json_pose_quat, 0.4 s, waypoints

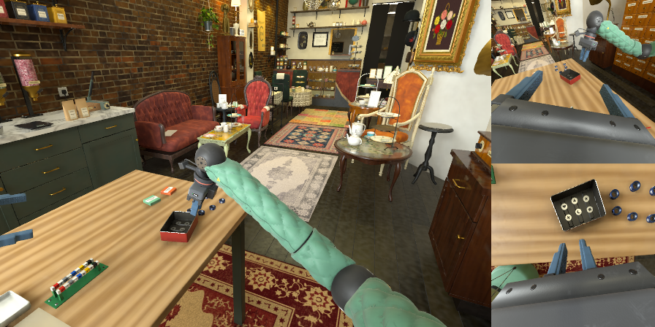R 898 -69 135, 27 24 -93, 85 -51 11, 24. L 765 327 266, 44 -88 -16, -87 -37 -33, 110. Camera 140 -33 604, 89 -24 -38, -26 -96 -1
{"right": {"position": [0.898, -0.069, 0.135], "rotation": [0.037, -0.852, -0.491, -0.178], "gripper": 0.024}, "left": {"position": [0.765, 0.327, 0.266], "rotation": [0.242, 0.572, -0.505, 0.600], "gripper": 0.110}}

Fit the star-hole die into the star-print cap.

{"right": {"position": [0.969, -0.026, 0.104], "rotation": [0.012, -0.841, -0.538, -0.060]}, "left": {"position": [0.766, 0.328, 0.265], "rotation": [0.243, 0.571, -0.505, 0.600]}}
